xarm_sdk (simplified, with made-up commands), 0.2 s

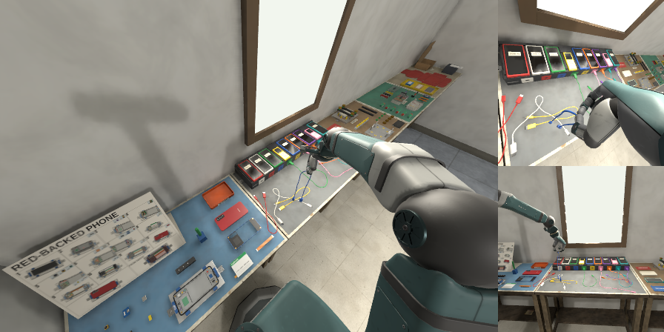R 458 423 261, -29 -11 -95, 78 55 -30, 0, tips 18 38 107, 20 50 107, 7 45 63. Base. Head 52 50. Camera -12 234 825, 40 51 -77, 79 -62 0
arm.set_servo_cartesian([457.7, 422.9, 260.5, -162.4, -3.9, 123.7])
arm.set_gripper_position(0)
arm.move_thumb(18.0, 38.0, 106.9)
arm.move_index(19.8, 49.8, 107.3)
arm.move_middle(6.6, 44.7, 62.7)
base.move(0.0, 0.0, 0.0)
head.move(52.0, 50.0)

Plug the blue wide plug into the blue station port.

arm.set_servo_cartesian([466.5, 436.2, 260.0, -161.6, -6.8, 114.6])
arm.set_gripper_position(5)
arm.move_thumb(20.1, 52.9, 97.8)
arm.move_index(21.8, 37.4, 98.1)
arm.move_middle(6.6, 44.7, 63.1)
